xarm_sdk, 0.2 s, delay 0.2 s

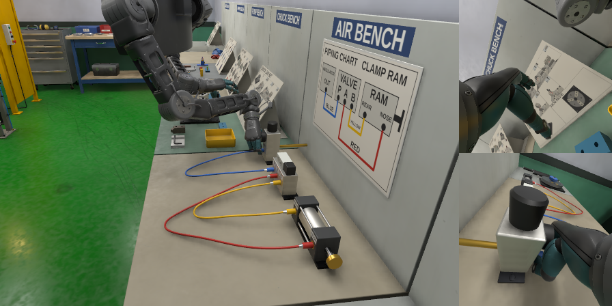R 416 15 884, 27 5 -96, 16 -99 -1, 1, tips 12 35 106, 18 57 109, 6 45 63, -10 43 56. L 168 258 1022, 25 65 -71, -75 -34 -57, 96, tips 15 12 123, 21 -106 124, 4 -106 125, -13 -107 122. Base. Camera 710 -1111 1445, -32 84 -44, 93 36 1
right.set_servo_cartesian([415.8, 14.6, 883.9, -179.7, -16.2, 9.2])
right.set_gripper_position(6)
right.move_thumb(12.1, 35.3, 105.7)
right.move_index(18.4, 56.5, 109.2)
right.move_middle(6.4, 45.4, 62.7)
right.move_ring(-9.9, 43.4, 55.6)
left.set_servo_cartesian([167.8, 258.4, 1022.0, -141.5, 24.1, -47.9])
left.set_gripper_position(850)
left.move_thumb(15.0, 12.0, 123.1)
left.move_index(21.1, -105.6, 124.2)
left.move_middle(3.9, -106.2, 125.3)
left.move_ring(-12.6, -106.9, 121.5)
base.move(0.0, 0.0, 0.0)

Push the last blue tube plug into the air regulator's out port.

right.set_servo_cartesian([410.9, 10.9, 883.1, -179.5, -16.5, 20.5])
right.set_gripper_position(0)
right.move_thumb(20.5, 54.4, 92.0)
right.move_index(24.5, 31.0, 89.3)
right.move_middle(6.5, 45.5, 62.7)
right.move_ring(-9.9, 43.5, 55.6)
left.set_servo_cartesian([170.6, 259.7, 1022.8, -141.4, 24.1, -47.9])
